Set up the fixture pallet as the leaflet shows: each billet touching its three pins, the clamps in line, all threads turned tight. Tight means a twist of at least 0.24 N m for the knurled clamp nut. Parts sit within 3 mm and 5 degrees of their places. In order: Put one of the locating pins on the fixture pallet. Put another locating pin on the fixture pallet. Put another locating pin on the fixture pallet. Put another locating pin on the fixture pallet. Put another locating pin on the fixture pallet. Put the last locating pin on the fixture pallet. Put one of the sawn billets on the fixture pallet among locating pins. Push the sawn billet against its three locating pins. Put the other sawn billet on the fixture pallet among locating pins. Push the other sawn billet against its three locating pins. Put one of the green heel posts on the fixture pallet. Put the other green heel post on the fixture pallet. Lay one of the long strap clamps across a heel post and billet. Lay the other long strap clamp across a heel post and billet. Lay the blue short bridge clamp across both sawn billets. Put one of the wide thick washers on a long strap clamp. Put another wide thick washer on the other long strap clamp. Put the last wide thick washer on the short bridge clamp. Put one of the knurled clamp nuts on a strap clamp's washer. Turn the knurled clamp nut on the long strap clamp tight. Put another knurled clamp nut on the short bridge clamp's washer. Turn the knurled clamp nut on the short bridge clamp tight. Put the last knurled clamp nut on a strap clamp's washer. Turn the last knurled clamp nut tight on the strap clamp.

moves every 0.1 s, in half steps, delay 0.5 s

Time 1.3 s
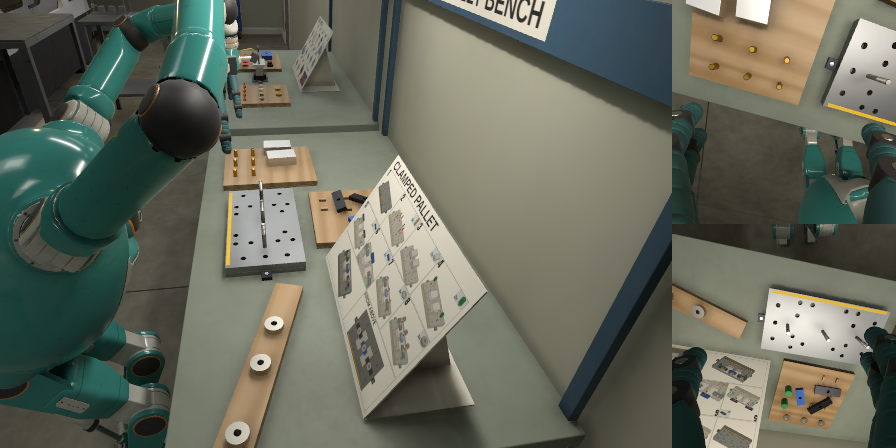C534 R446583447500600499461501592126t500425646i512574647m488574647e453550379 L433604547501600500538500407126t500575645i512426647m488426647e365566570

hold
R498492500e519514511 L500492498e507512507
R496476499e542528528 L498474498e520522515
R496462499500500498500e544520534 L498460500500500498500e526520518
R498456500e520490519 L498456500e527512512
R500464500e501472504 L498464500e525508506
R504482501500500502500e498480500 L502484500500500502500e520506503
R506500503499500504500 L504502501499500504500
R506506501 L504508501
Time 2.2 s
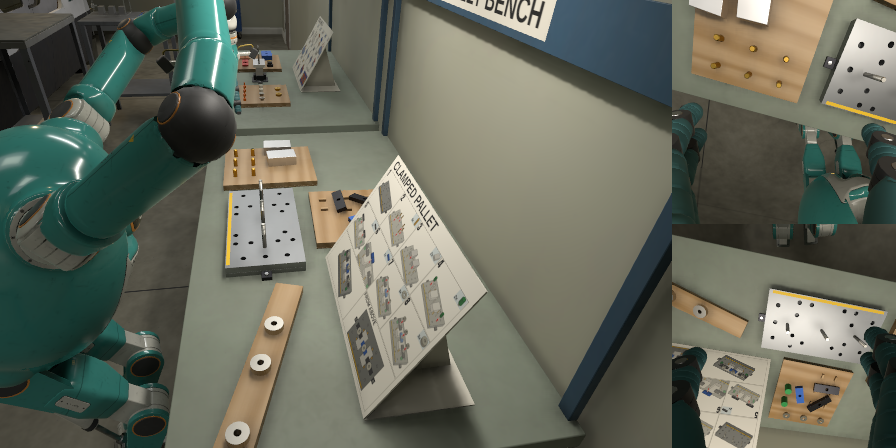C534 R445578447501600500461501592126t500425646i512574647m488574647e459554383 L433598546502600501538500407126t500575645i512426647m488426647e368569573

hold
hold
hold
R512510475e493496467 L504516503t500492500i500508500m500508500e493500503
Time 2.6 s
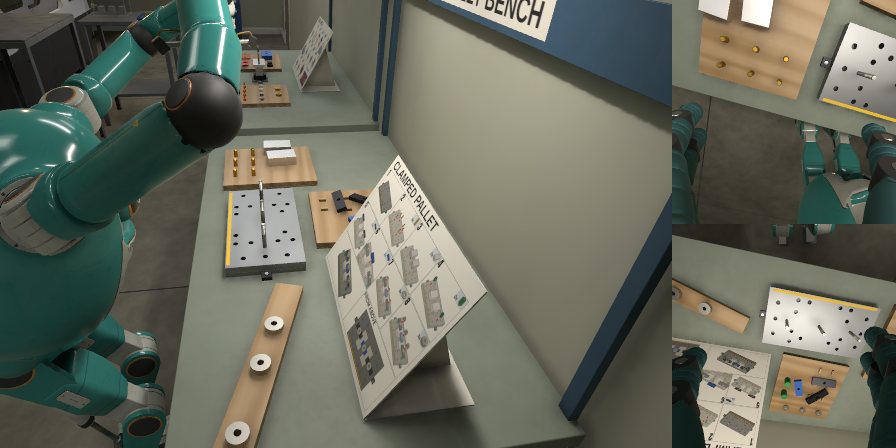C534 R445573447501600500461500592126t500425646i512574647m488574647e459550384 L433594547501600500538500408126t500575645i512426647m488426647e371570573

R523520449e484496429 L510534503t500488500i500512500m500512500e490498503
R536528420e481510404 L512542502t500489500i500511500m500511500e488496502
R542536403e482530397 L512542502t500491500i500511500m500511500e490498503
R545540395e480542396 L512542502t500493500i500511500m500511500e493504503
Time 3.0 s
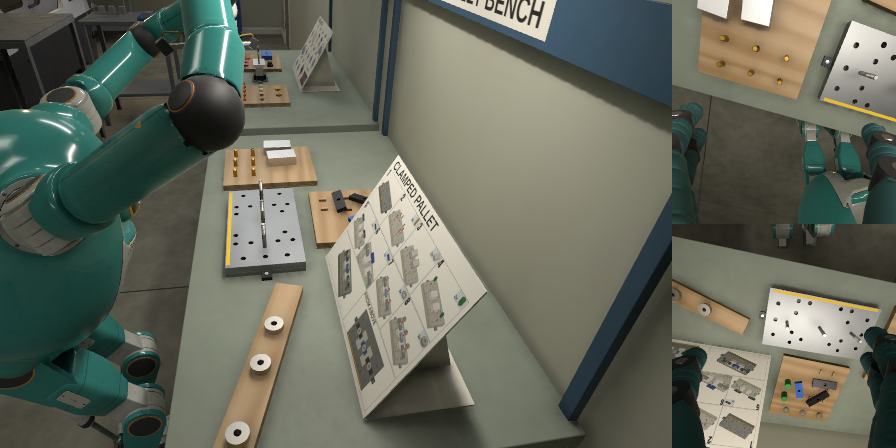C534 R446573447500600500461500592126t500425646i512574647m488574647e460550384 L433594547500600500538500408126t500575645i512426647m488426647e372570573

R547540396e474546397 L512544504t500494500i500511500m500511500
R547540396 L512544504t500494500i500511500m500511500
R545540395498500498500 L512542504t500494500i500511500m500511500
R545540395 L512544502t500493500i500511500m500511500
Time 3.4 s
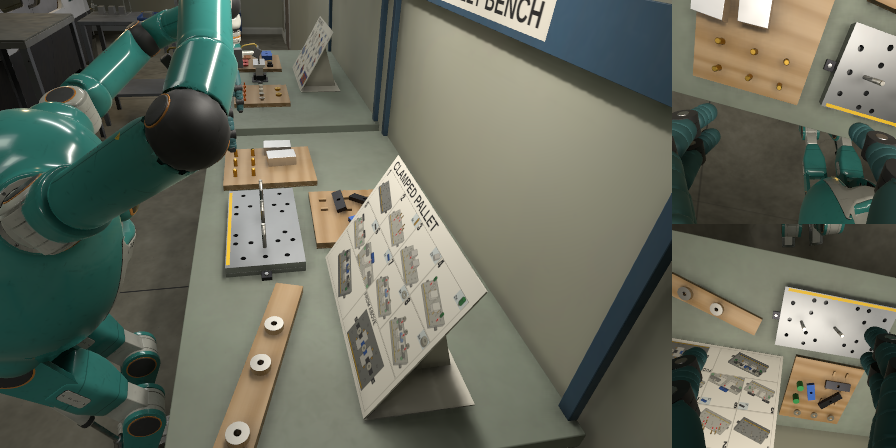C534 R452579432500600500461500592126t500425646i512574647m488574647e456553365 L435602547500600500538500407105t500562646i512440647m488440647e370570574

R545538395 L512542502t500492500i500511500m500511500
R547540396 L510542503t500491500i500512500m500512500
R545540399 L510542503t500491500i500512500m500512500
R536536416 L510544503t500491500i500505500m500505500
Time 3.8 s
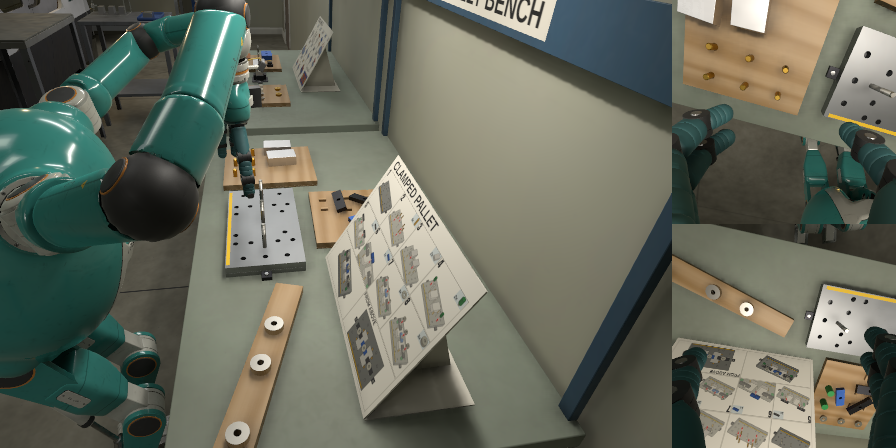C534 R461587413500600500461500592126t500425646i512574647m488574647e452560349 L437611548500600500538500407086t500555646i512452647m488452647e370571574

R526530441 L510544503t500490500i500506500m500506500
R514518472 L510544503t500489500
R503506490 L510544503t500498499i500503499m500503499
L508544503t500491498i500509498m500509498
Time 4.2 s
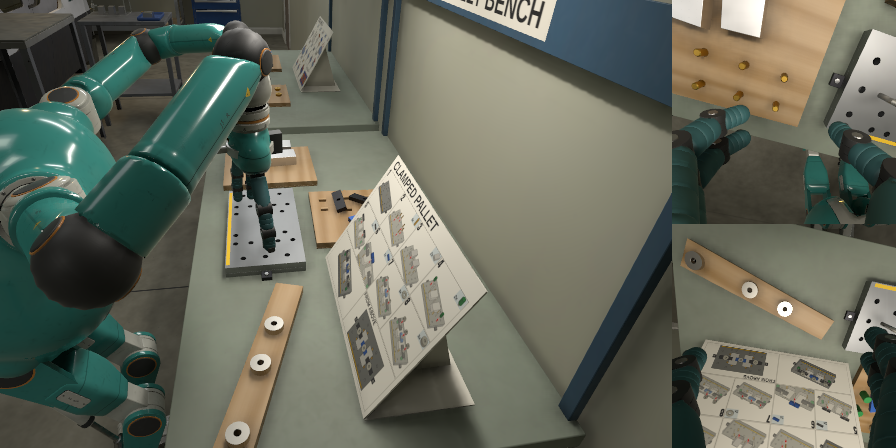C534 R471596390500600500461500592126t500425646i512574647m488574647e440569333 L440620548500600500538500407062t500545646i512466647m488466647e371575575

L508544501t500497499i500502499m500502499
L506544501t500489498i500506499m500506499
L506544501t500498501i500496501m500496501
L504544501t500500501
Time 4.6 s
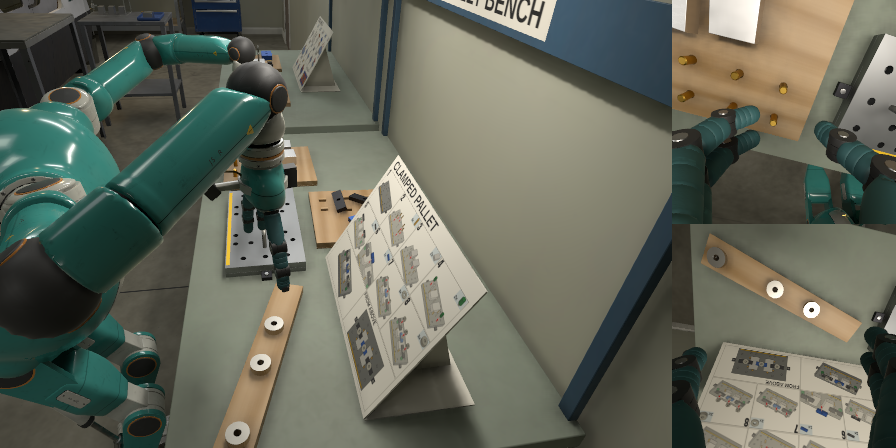C534 R475601380500600500461500592126t500425646i512574647m488574647e433571327 L442630549500600500538500407043t500533646i512473647m488473647e373580576

L502540500i500496501m500496501
L500524500
L500508500
hold
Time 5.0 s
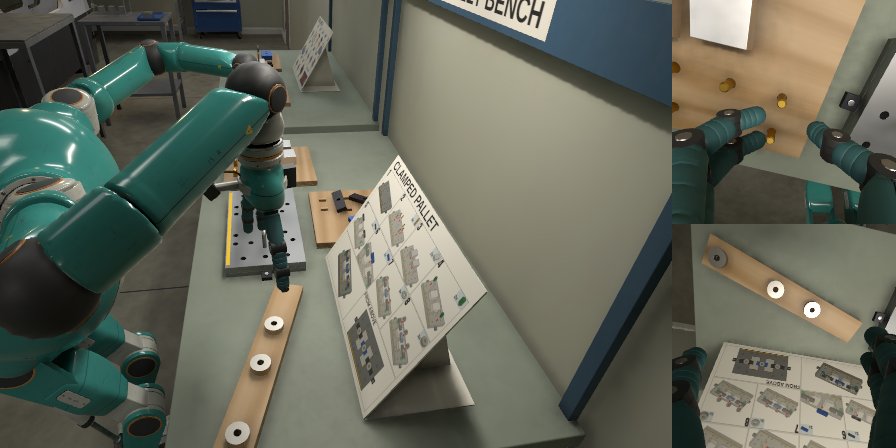C534 R475601380500600500461500592126t500425646i512574647m488574647e432571326 L443639549500600500538500407031t500526644i512478646m488478646e374582576

hold
L498510500t500495500i500505500m500505500
L496520499
L496530499t500495500i500505500m500505500
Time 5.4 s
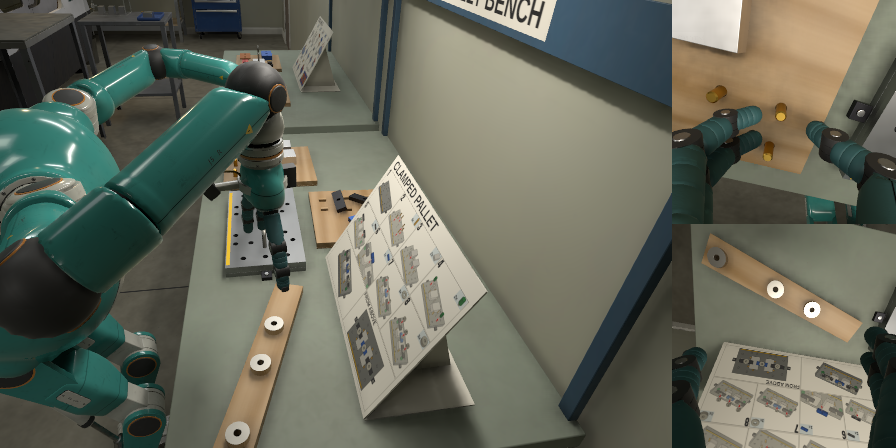C534 R475601380500600500461500592126t500425646i512574647m488574647e433571327 L444645549500600500538500407036t500527645i512474647m488474647e374586577

L498534500t500495500i500505500m500505500
L500532500t500495500i500505500m500505500
L500524500t500495500i500505500m500505500
L500512500t500495500i500505500m500505500
Lt500495500i500505500m500505500
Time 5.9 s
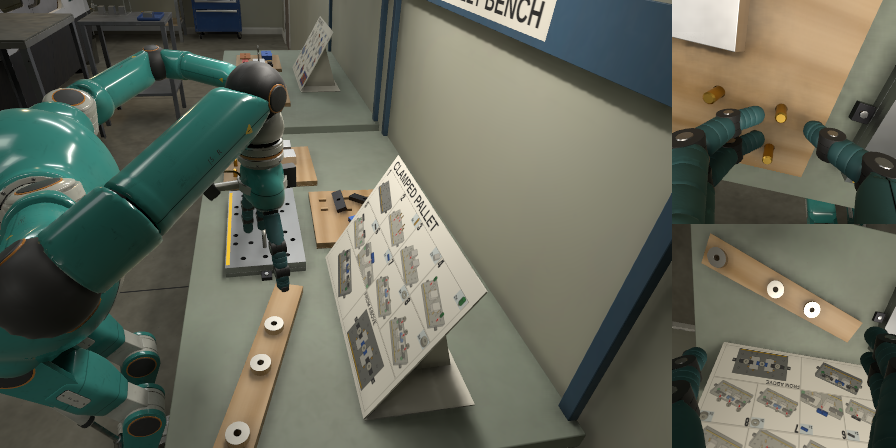C534 R475601380500600500461500592126t500425646i512574647m488574647e433571327 L444648549500600500538500407030t500524646i512477647m488477647e374586577

Lt500495500i500505500m500505500
Lt500495500i500505500m500505500
Lt500495500i500505500m500505500
Lt500495500i500505500m500505500
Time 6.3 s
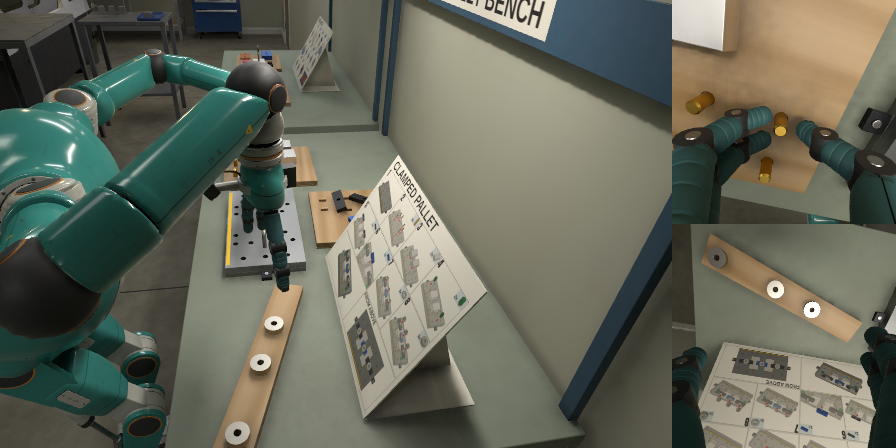C534 R475601380500600500461500592126t500425646i512574647m488574647e433571327 L443654549500600500538500407017t500517645i512483647m488483647e374589577

Lt500500499i500501500m500506500
Lt500498499i500502499m500502499
hold
hold
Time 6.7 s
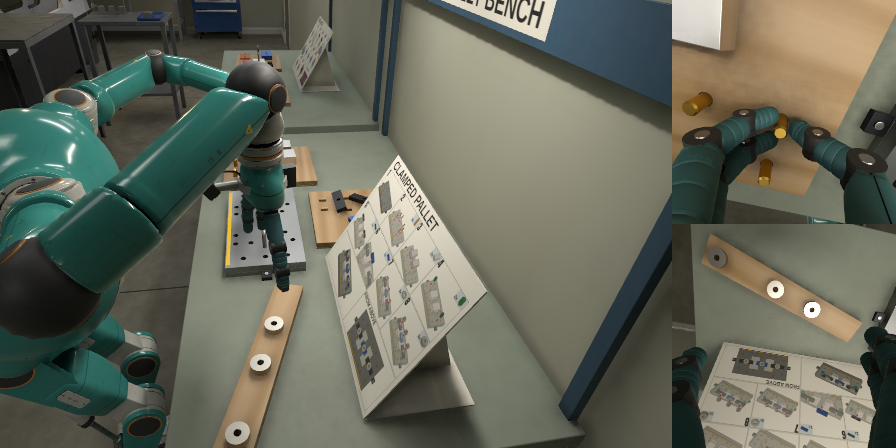C534 R475601380500600500461500592126t500425646i512574647m488574647e433571327 L443654549500600500538500407007t500512645i512488647m488488647e374589577

L500486500
L500466498
L501432492500508500500
L503406482500516500500
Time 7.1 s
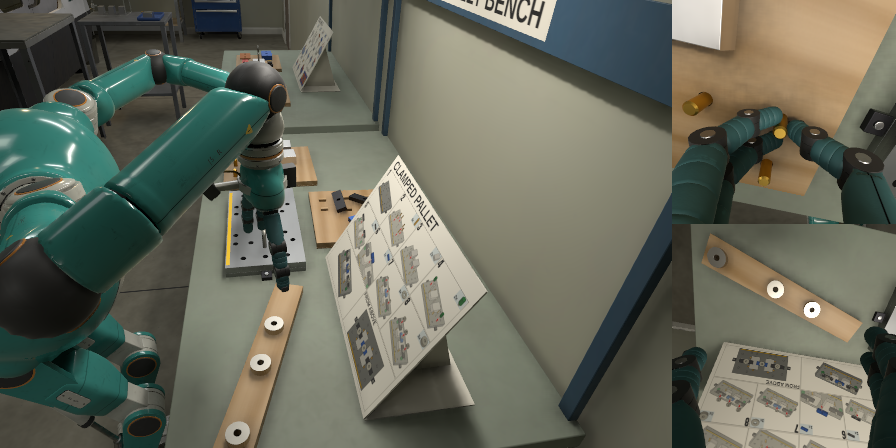C534 R475601380500600500461500592126t500425646i512574647m488574647e433571327 L443654549500600500538500407002t500511646i512491647m488492647e374589577

L506398454500522500500
L511410423500526500500
L513440395500526502500
L515468379500526502500e570480461
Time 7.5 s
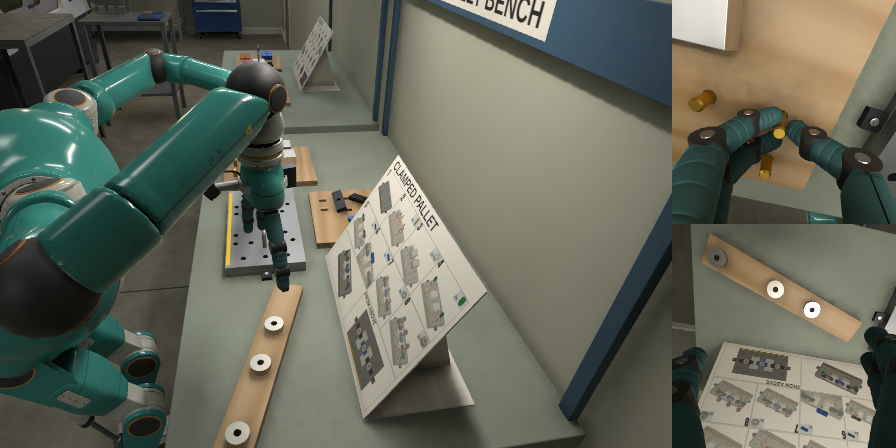C534 R475601380500600500461500592126t500425646i512574647m488574647e433571327 L443651549500600500538500407002t500510646i512491647m488491647e374588577

L516488371500528500500
L516496369500528500500
L514500369498526500500
L514500371498526500500
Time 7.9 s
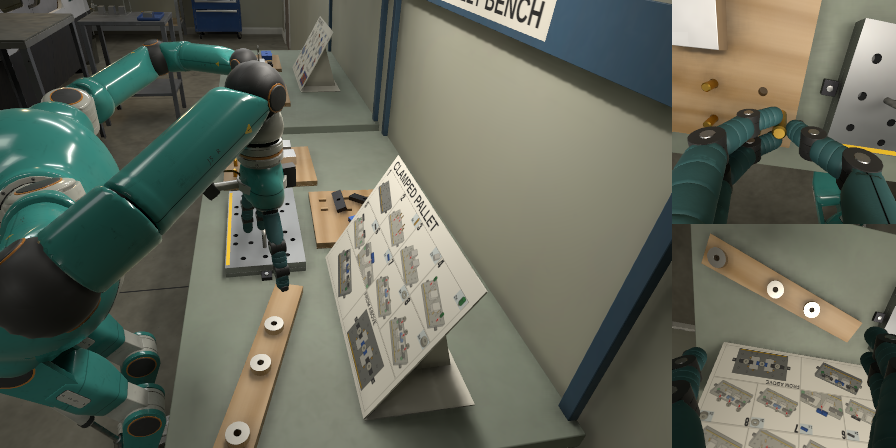C534 R475601380500600500461500592126t500425646i512574647m488574647e433571327 L444631540501600500524500403002t500510646i512491647m488491647e378581574

L516498371498526500500e576492422
L516500369500526500500e571488413
L515504369500526500500
L514510375500526500500
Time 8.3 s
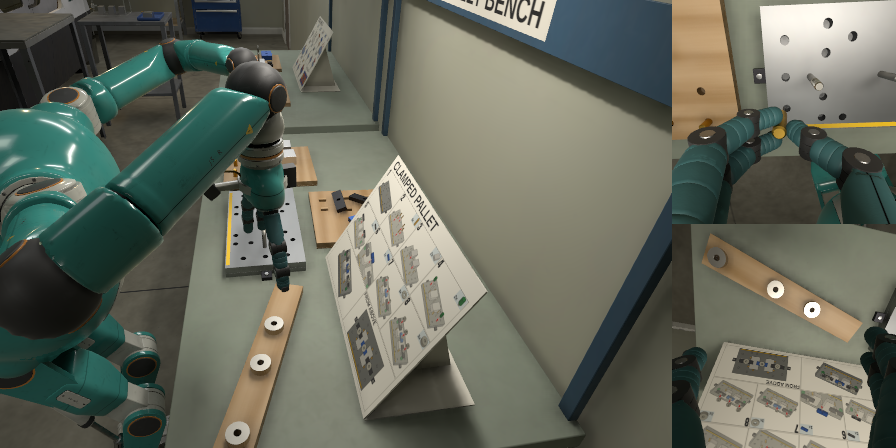C534 R475601380500600500461501592126t500425646i512574647m488574647e433572327 L448627509500600501501501400002t500510646i512491647m488491647e399579561

L512536389498526500500
L511560411498522498500
L507576450498514498500
L502574484
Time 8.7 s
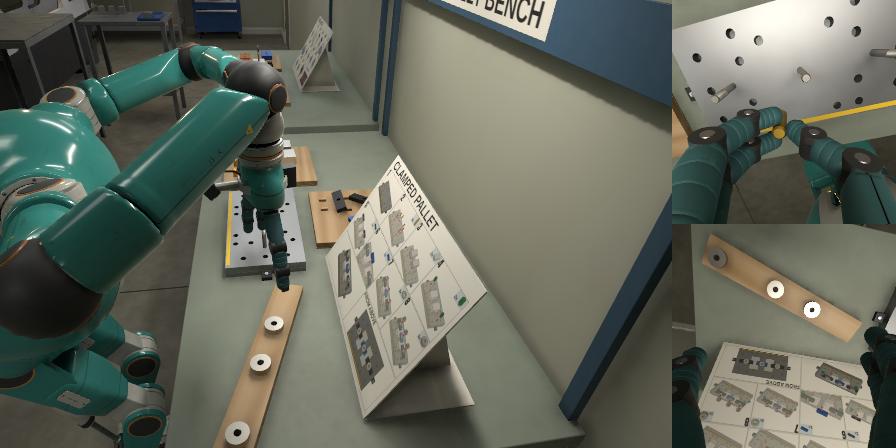C534 R475601380500600500461501592126t500425646i512574647m488574647e433571327 L451627482500600500482500402002t500510646i512491647m488491647e415577542

L500546500
L500516502
hold
hold
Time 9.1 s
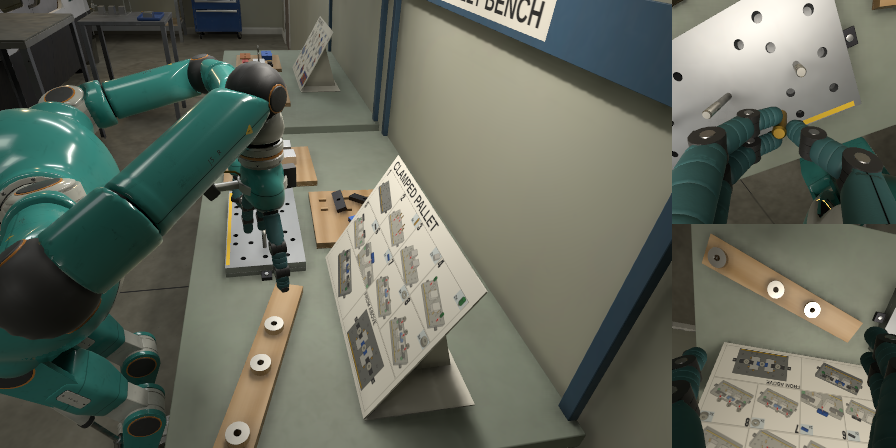C534 R475601380500600499461501592126t500425646i512574647m488574647e433571327 L453634461500600500466500406002t500510646i512491647m488491647e423581529

hold
L500504502
L500508502
L497512504
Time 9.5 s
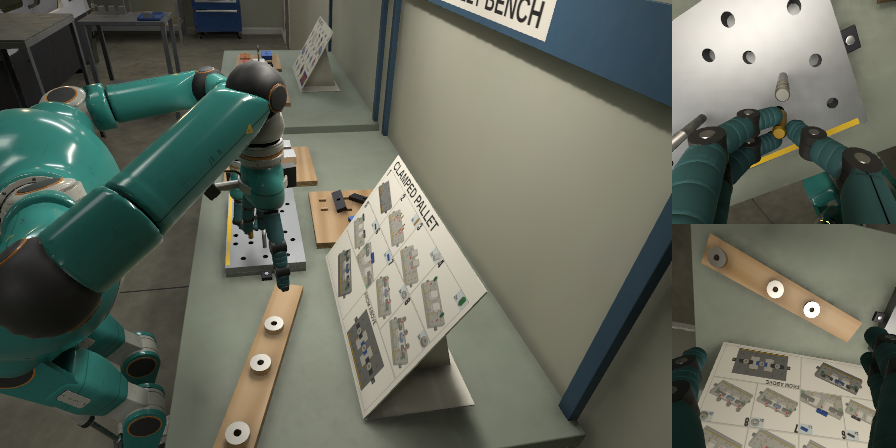C534 R475601380500600500461500592126t500425646i512574647m488574647e433571327 L454644459500600500464500407002t500510646i512491647m488491647e424587528

L497512504
L500512502
L500510502
L500510502
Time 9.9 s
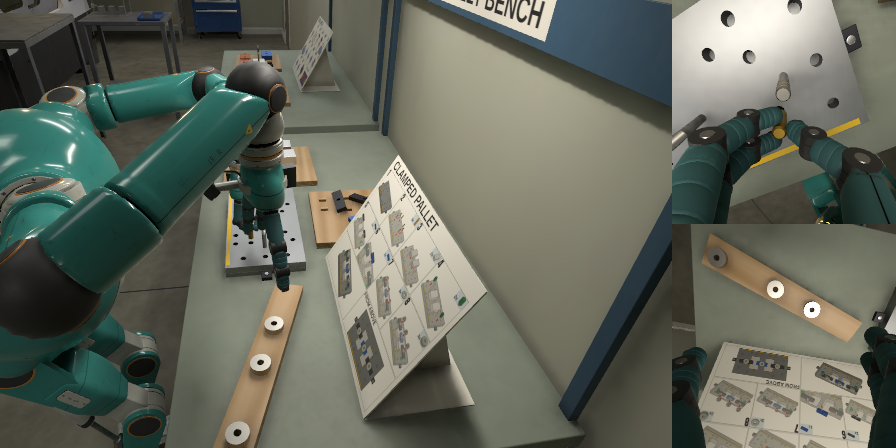C534 R475601380500600500461500592126t500425646i512574647m488574647e433571327 L454645459501600500464500407002t500510646i512491647m488491647e424587528

L500510502
L500512500
L498512498
L500510500
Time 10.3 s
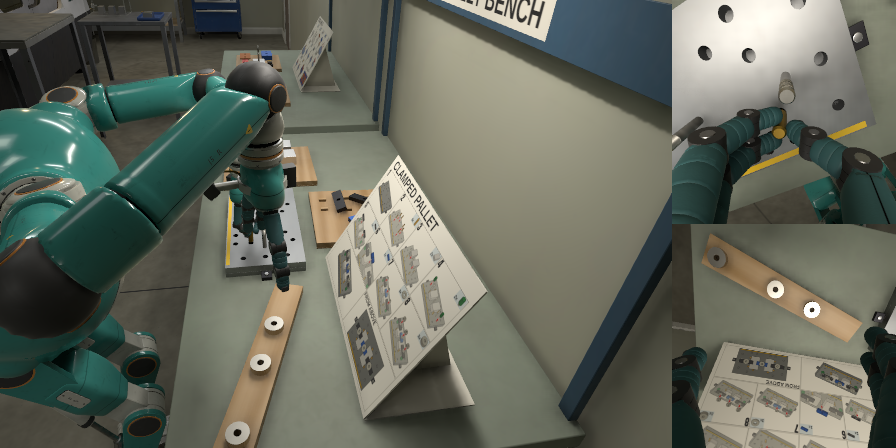C534 R475601380500600500461500592126t500425646i512574647m488574647e433571327 L453648460501600499464500407002t500510646i512491647m488491647e424588529

L500510500
L500510500
L498510498
hold
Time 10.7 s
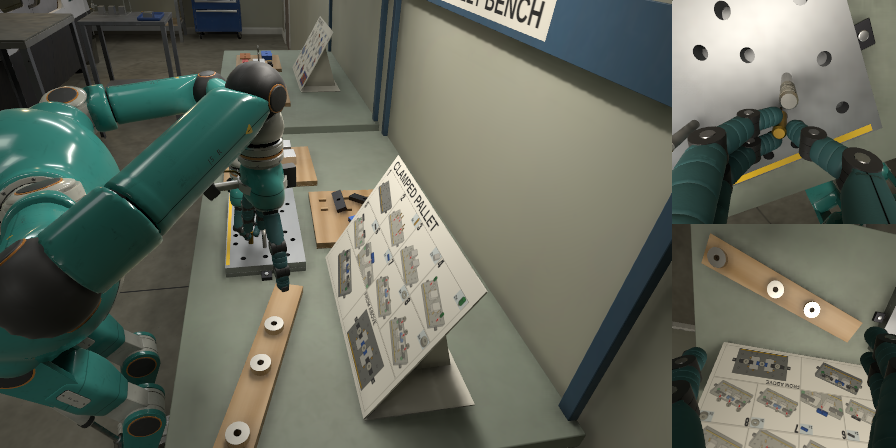C534 R475601380500600500461500592126t500425646i512574647m488574647e433571327 L453650460500600499464500407002t500510646i512491647m488491647e424590529

hold
hold
Lt500500499i500500499m500499500
Lt500506500i500494500m500493500
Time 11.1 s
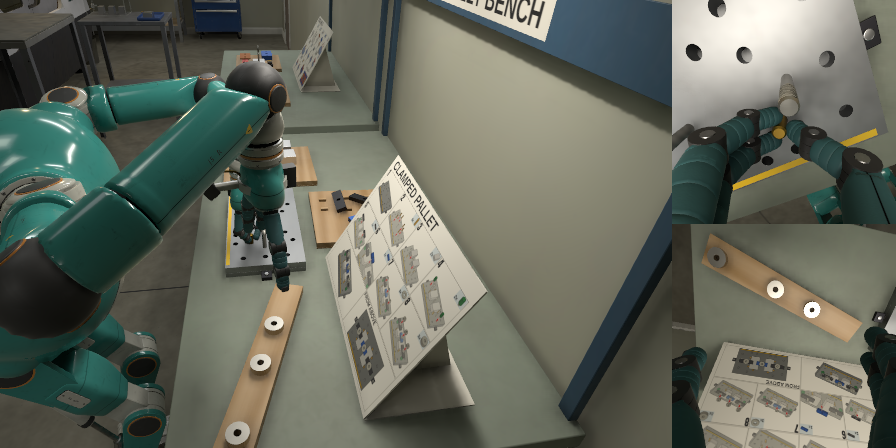C534 R475601380500600500461500592126t500425646i512574647m488574647e433571327 L453652460501600500464500407002t500510646i512491647m488491647e424591529

Lt500512500i500488500m500488500
Lt500513500i500488500m500487500
hold
Lt500504500
Li500498500
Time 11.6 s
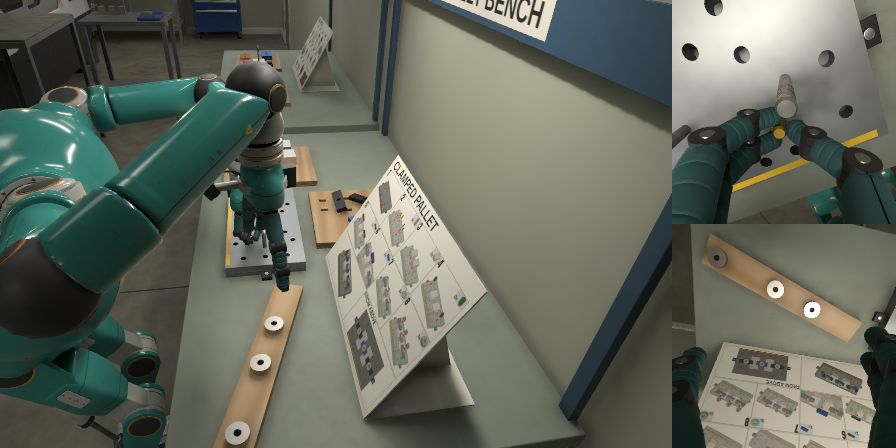C534 R475601380500600500461500592126t500425646i512574647m488574647e433571327 L453653460501600499464500407003t500511645i512490647m488491647e424591529

hold
L500486500
L500466500
L498440516500492500500
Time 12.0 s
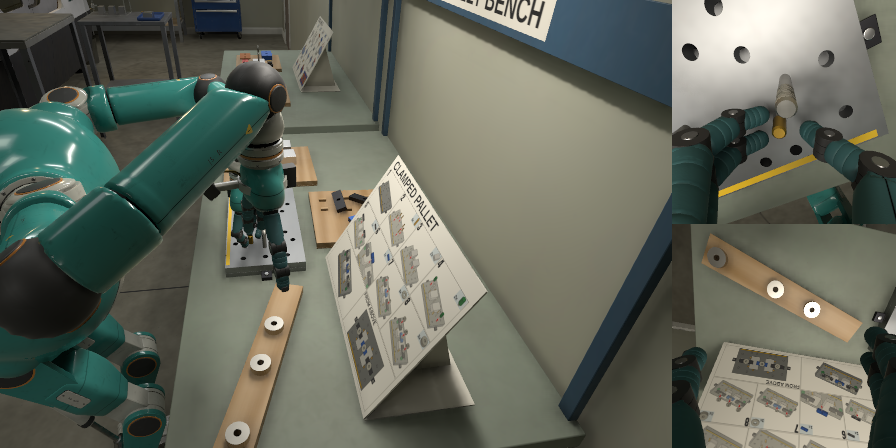C534 R475601380500600500461500592126t500425646i512574647m488574647e433571327 L453653460501600499464500407028t500524645i512478646m488478647e424591529

L490420543500482500500
L481424574500476500500
L472452601500474502500
L467478617500472502500e436482598
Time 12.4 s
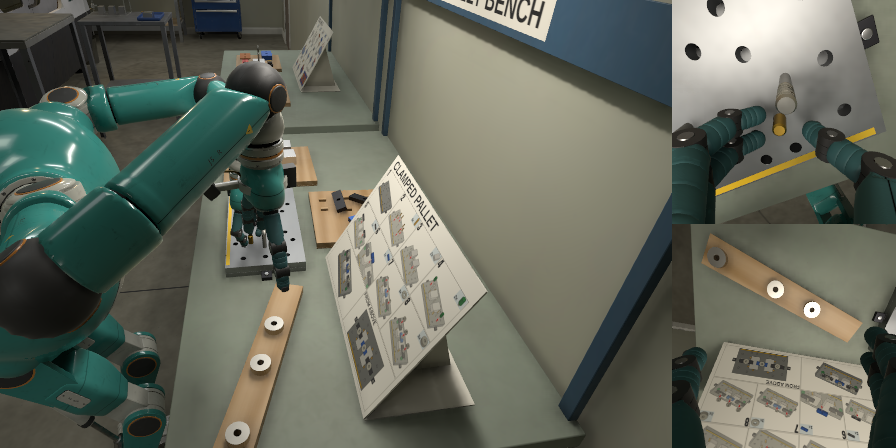C534 R475601380500600500461500592126t500425646i512574647m488574647e433571327 L453651460500600499464500407030t500524645i512477647m488477647e424591529

L467492623502472502500
L468498625502474502500
L467500623500474502500
L467500623500472500500
